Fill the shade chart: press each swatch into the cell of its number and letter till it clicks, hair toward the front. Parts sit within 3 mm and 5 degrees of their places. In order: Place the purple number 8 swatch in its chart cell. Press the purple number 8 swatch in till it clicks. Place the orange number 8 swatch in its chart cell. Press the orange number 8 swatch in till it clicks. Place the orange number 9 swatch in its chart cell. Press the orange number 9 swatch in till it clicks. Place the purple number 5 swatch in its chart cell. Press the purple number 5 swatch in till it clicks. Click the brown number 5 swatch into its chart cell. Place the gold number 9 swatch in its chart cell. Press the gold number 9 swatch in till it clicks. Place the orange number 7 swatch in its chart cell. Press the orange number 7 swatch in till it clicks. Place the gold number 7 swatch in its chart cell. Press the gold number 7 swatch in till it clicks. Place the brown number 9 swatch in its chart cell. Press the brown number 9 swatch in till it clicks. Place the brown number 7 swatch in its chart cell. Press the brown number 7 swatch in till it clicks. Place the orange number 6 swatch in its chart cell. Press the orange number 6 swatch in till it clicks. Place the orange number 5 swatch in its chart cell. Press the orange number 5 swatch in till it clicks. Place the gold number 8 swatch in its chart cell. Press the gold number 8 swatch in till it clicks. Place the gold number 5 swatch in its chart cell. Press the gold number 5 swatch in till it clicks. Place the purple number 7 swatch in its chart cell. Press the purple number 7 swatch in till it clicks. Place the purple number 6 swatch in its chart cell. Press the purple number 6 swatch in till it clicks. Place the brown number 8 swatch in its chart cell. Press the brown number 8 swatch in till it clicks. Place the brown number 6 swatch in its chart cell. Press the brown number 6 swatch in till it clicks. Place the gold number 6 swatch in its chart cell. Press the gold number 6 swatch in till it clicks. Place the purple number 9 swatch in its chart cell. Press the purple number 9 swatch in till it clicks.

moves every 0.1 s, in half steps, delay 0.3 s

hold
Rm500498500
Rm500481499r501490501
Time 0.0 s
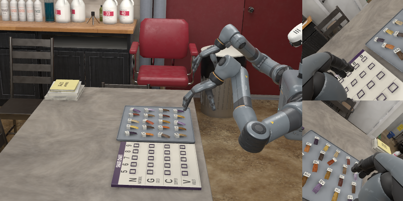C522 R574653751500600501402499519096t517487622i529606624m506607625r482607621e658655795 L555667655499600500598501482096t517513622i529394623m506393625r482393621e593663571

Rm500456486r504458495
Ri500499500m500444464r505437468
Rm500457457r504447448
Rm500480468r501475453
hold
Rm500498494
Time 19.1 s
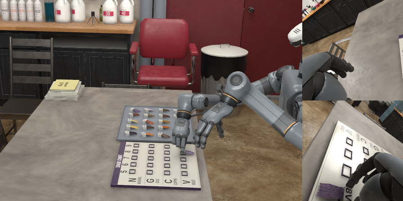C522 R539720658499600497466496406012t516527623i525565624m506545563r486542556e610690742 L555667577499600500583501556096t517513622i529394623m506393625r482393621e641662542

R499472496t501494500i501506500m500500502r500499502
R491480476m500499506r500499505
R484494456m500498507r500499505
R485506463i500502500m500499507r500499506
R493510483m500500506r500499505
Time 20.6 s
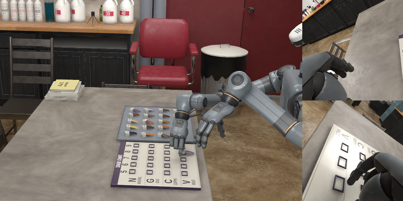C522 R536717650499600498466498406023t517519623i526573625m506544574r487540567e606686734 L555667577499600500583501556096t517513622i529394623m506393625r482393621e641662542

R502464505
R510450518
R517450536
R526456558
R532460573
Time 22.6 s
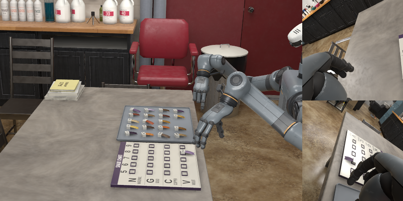C522 R570686724498600497467496406023t516519623i526573625m506544574r487540567e642683784 L555667576499600500583501556096t517513622i529394623m506393625r482393621e641662542

R540488592
R536490585501498498500
R531494574
R524498559
R518502545
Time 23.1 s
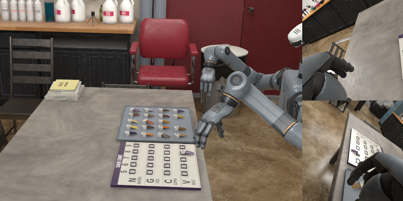C522 R580683746498600497468497405023t516519623i526573625m506544574r487540567e659681790 L555667577499600500583501556096t517513622i529394623m506393625r482393621e641662542

R512506527
R507508515
R502504507
hold
hold
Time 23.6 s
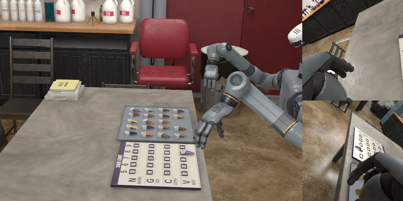C522 R585684757499600497468497405023t516519623i526573625m506544574r487540567e665682791 L555667576499600500583501556096t517513622i529394623m506393625r482393621e641662542

hold
B503500496
B512500484
B525499467
R496506505498500499500 L492502506 B538498450
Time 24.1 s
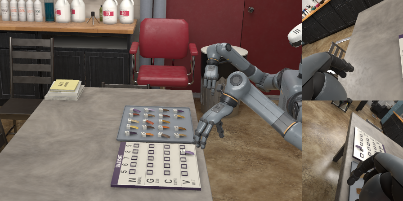C522 R585684757499600497468497405023t516519623i526573625m506544574r487540567e664682791 L554667577499600500583501556096t517513622i529394623m506393625r482393621e641662543

B547497440
L494502506 B553497435
B554497433
B552497435
R502498501 B546497442
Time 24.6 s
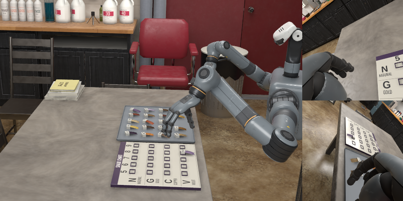C522 R583684779499600497451497413023t516519623i526573625m506544574r487540567e668682798 L519667608499600500592501539096t517513622i529394623m506393625r482393621e598662558

B538498454
B526499469
R502496494 L506496494 B513499486
R501496492 L506496489 B503500501
L505498491 B499500514
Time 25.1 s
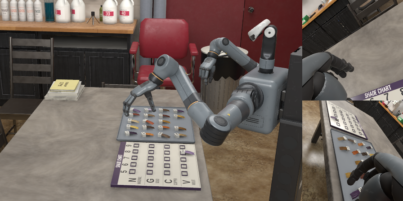C522 R586685804498600497435496424023t516519623i526573625m506544574r487540567e673682804 L489668648500600499598501520096t517513622i529394623m506393625r482393621e557662583

B499500526
B500500537
L498502499 B500500546
R498500499 B500500555
B500500562
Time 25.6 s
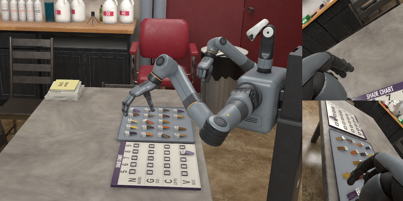C522 R576684798498600497441496419023t516519623i526573625m506544574r487540567e665682806 L492667636499600500596501528096t517513622i529394623m506393625r482393621e563662578

R499498497500498500500 B500500569
L501500498 B500500574
B500500578
B500500579
B500500579
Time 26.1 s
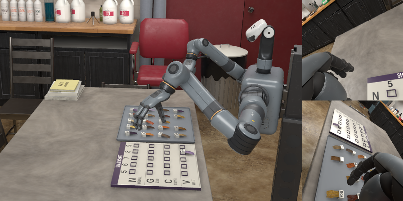C522 R551684781499600496461496408023t516519623i526573625m506544574r487540567e634682808 L506667604499600500587501548096t517513622i529394623m506393625r482393621e590663563

B500500577
B500500573
B500500566
B500500559
B500500551
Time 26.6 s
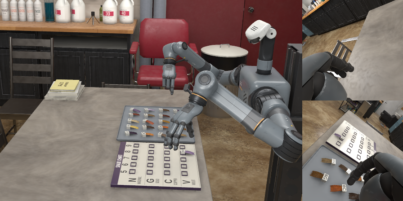C522 R527684751500600496489496401023t516519623i526573625m506544574r487540567e598682801 L534667568499600500570501572096t517513622i529394623m506393625r482393621e626663553

R501500503 L499498502 B500500541
B500500530
L497500501 B500500519
L497500503 B500500508
R501502503500502500500
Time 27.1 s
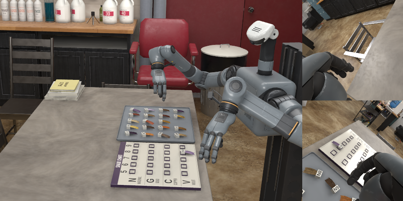C522 R516684730501600497507496400023t516519623i526573625m506544574r487540567e577682792 L556667551499600500556501583096t517513622i529394623m506393625r482393621e649663553

hold
hold
hold
hold
R500516500
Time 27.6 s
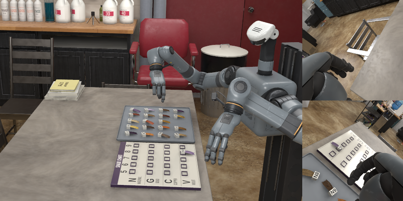C522 R516684728501600496507496400023t516519623i526573625m506544574r487540567e576682791 L558667550499600499555501584096t517513622i529394623m506393625r482393621e651663553

R499534502
R501552503
R501564503
R501568503
R502564501
R500554500
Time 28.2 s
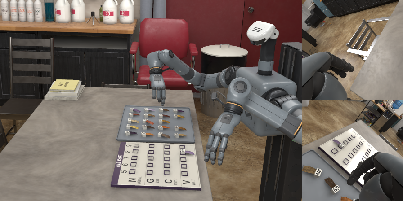C522 R516693729501600497507496400023t516519623i526573625m506544574r487540567e580686791 L558667550499600499555501584096t517513622i529394623m506393625r482393621e651663553

R500542500
R499528502499502502500
R499516502
hold
hold
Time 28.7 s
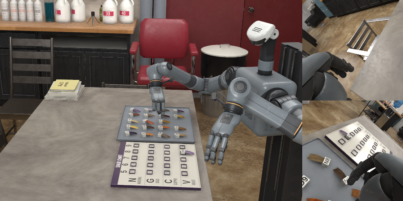C522 R516708729501600496507496400023t516519623i526573625m506544574r487540567e585691791 L558667550499600499555501584096t517513622i529394623m506393625r482393621e651663553

hold
R503522499500494500500
R504542499500488500500
R502548501
R499544502
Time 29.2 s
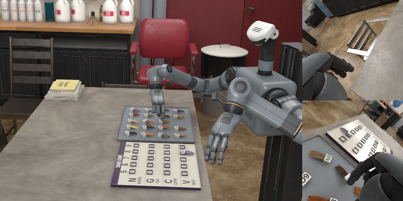C522 R516711729500600496508496400023t516519623i526573625m506544574r487540567e585692791 L558667550499600499555501584096t517513622i529394623m506393625r482393621e651663553

R500536500
R500526500t501502500i500499500
R500516500t500508500i499493500
R500510500t500511500i499490500
Rt500511500i499489500
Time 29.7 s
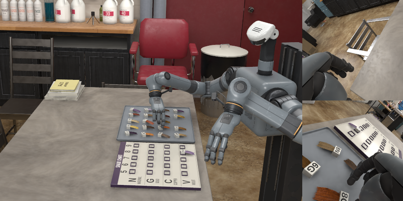C522 R516721729501600496512496401023t516519623i526573625m506544574r487540567e587695790 L558667550499600499555501584096t517513622i529394623m506393625r482393621e651663553

Rt501500500i500499500
R500500500t501502499i500497499m500500499r500500499
Rt501507498i499493497m500500497r500500497
Rt501510497i499491497
Rt501511497i499489497m500500497r500500497
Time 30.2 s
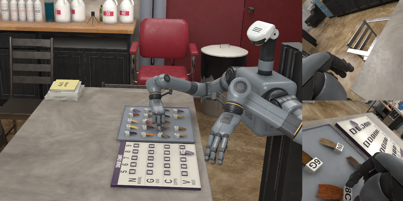C522 R516723729500600496512496401012t517526624i525566625m506544574r487540567e588695789 L558667550499600499555501584096t517513622i529394623m506393625r482393621e651663553

R500498500i499490497m500500497r500500497
R501486498m500500497r500500497
R501470492t502510498m500500497r500500497
R504456476m500500497r500500497
R504450457500502500500
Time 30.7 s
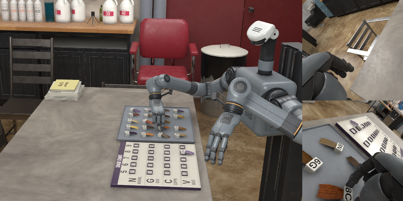C522 R516722729500600496512496401010t516528623i525565624m506544569r487541562e587695789 L558667550499600499555501584096t517513622i529394623m506393625r482393621e651663553

R505452436500508500500m500500497r500501497
R507458418500510500500
R509468408500512500500
R508476403500516500500m500501498r500501499
R509484401498518499500
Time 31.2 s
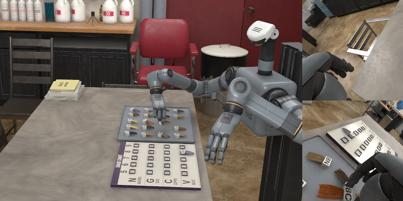C522 R517711718500600497508497400010t516528623i525564624m506544566r487541558e580693787 L558667550499600499555501584096t517513622i529394623m506393625r482393621e651663553

R509490401498518499500
R509494401500518500500
R509498401500520500500
R507504401497520501500
R508508403497520501500
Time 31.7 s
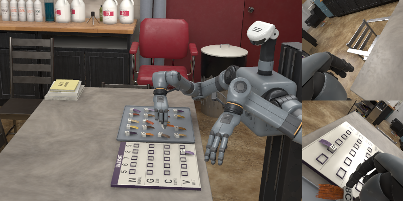C522 R519705688500600497491497400010t516528623i525564624m506545563r486542557e568694778 L558667550499600499555501584096t517513622i529394623m506393625r482393621e651663553

R508512412499518502500
R506516424499516502500
R503520442500514500500
R504520459500512500500
R502518477497508501500
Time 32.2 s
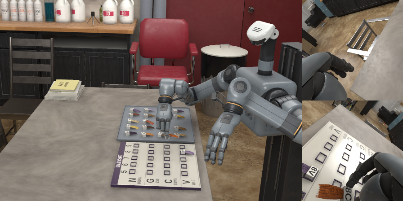C522 R520707666499600497476497403010t516528623i525564624m506545563r486542557e558697764 L558667550500600499555501584096t517513622i529394623m506393625r482393621e651663553

R501514490497504501500
hold
hold
hold
R499518504500508500500
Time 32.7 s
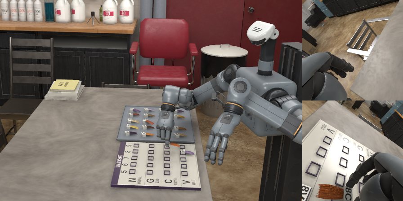C522 R521711657499600496468496405010t516528623i525564624m506545563r486542557e557699759 L558667550499600499555501584096t517513622i529394623m506393625r482393621e651663553

R496536505500512500500
R497536503500508500500
R499528502
R500520500
R500512500t502508498i499492498
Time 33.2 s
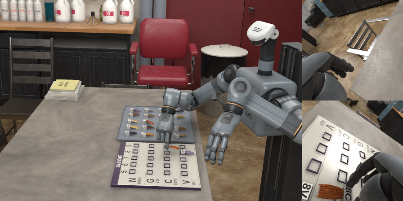C522 R520717658499600497462496407010t516528623i525564624m506545563r486542557e560702760 L558667550499600499555501584096t517513622i529394623m506393625r482393621e651663553

Rt501503500i500498500
R499506502t500499500i500501500
R500504500t500499500i500502500
R500496500t500498500i500502500
R500480500t500498500i500503500
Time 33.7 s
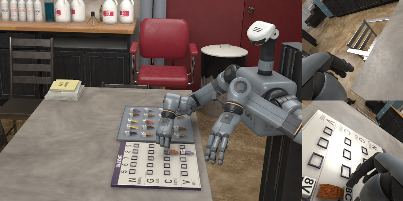C522 R520720658498600496462496407012t516527623i525565625m506545563r486542557e561703761 L558667550499600499555501584096t517513622i529394623m506393625r482393621e651663553

R499470497t500495500i500505500m500500502r500499502
R491480476t501495500i501505500m500499506r500499505
R483494458m500498507r500498506
R485506465i500502500m500499507r500499506
R493512483m500500506r500499505
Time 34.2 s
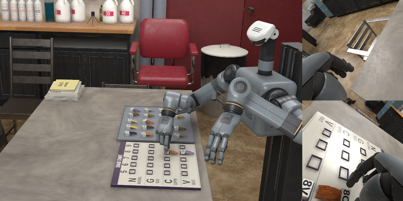C522 R520716656499600496462496407019t516522623i526571625m506544566r487541559e558701759 L558667551499600499555501584096t517513622i529394623m506393625r482393621e651663553

R499516496m500501504r500500504
R500522500
R498532499500502500500
R498538499t501501501m500500501
R497540501i500501500
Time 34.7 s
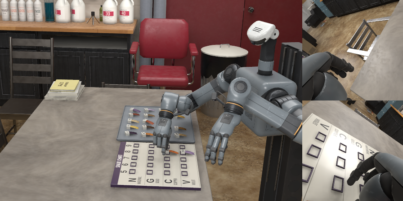C522 R518717651498600497462496407023t516519623i526572625m506544574r487540566e556701754 L558667551499600499555501584096t517513622i529394623m506393625r482393621e651663553

Rt502502501
hold
Rt502503501
hold
R499542502
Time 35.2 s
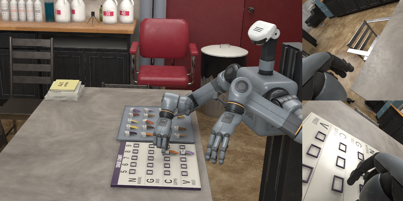C522 R517717651498600498462497408024t516518623i526573625m506544575r487540567e556701753 L559667551499600499555501584096t517513622i529394623m506393625r482393621e651663553

R499544502t502504501
R499546502
R497548501t503504501
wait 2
R499530504t503505501
R501512504
R501490503t503504501
R503470503
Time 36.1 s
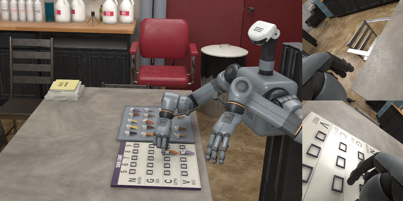C522 R518717651498600499462498408024t516519623i526573625m506544575r487540567e555700753 L559667551499600499555501584096t517513622i529394623m506393625r482393621e651663553

R507458511t501500500
R512460521497498501500t498497499
R510470527500494500500
R509480524500490500500
R505488517500488500500
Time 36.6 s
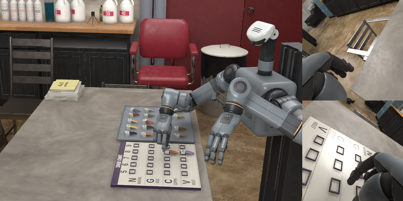C522 R519710653499600497462497408020t519523624i526573625m506544575r487540567e555699755 L558667550499600499555501584096t517513622i529394623m506393625r482393621e651663553

R503494510500488500500
hold
R502500501
hold
hold
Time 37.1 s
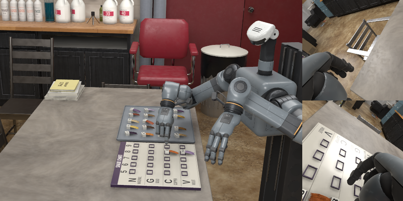C522 R520706658498600497471496404022t517520624i526573625m506544575r487540567e555697758 L558667550499600499555501584096t517513622i529394623m506393625r482393621e651663553

R500522500485498499500
R498542499473498499500
R499548504481500500500
R499542502
R500536500
R501528498t500503500i500498500e517516500
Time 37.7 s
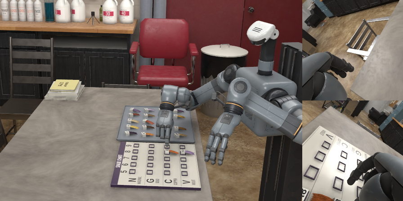C522 R520712657499599485471486405022t517520624i526573625m506544575r487540567e562703762 L558667550499600499555501584096t517513622i529394623m506393625r482393621e651663553

R500518500t500509500i499493500e513514498
R502510501498500499500t500512500i499489500e506506500
R500504500t500511500i499489500
Rt500502499i500501500
Rt501505498i500499499m500500498r500500499
